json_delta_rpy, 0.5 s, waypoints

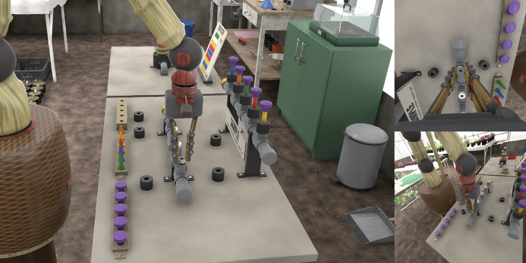R 534 -88 114, -1 0 -100, -100 -10 1, 20. Camera 505 -1079 697, 6 89 -46, 100 -5 4

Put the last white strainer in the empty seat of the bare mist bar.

{"arm": {"position": {"x": -0.9, "y": -0.2, "z": -4.6}, "rotation": {"roll": -0.4, "pitch": 0.1, "yaw": -0.2}, "grip": 0.26}}
